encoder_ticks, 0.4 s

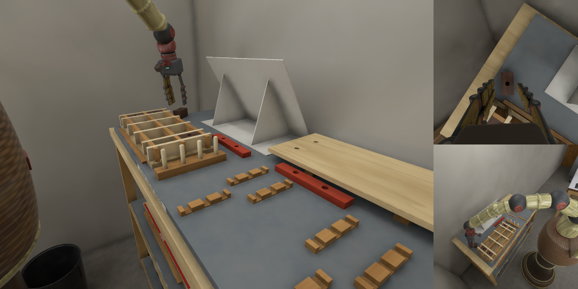R joints -22 59 26 42 0 43 0, 798 317 103, 16 6 -98, 38 -93 0, 55. Torso joints 410. Base. Camera 184 -571 321, 64 67 -38, 71 -70 -3
1793,2717,2343,2526,2047,2534,2051,55,410,0,0,2048

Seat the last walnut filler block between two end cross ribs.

1795,2730,2339,2518,2047,2533,2048,55,410,0,0,2048
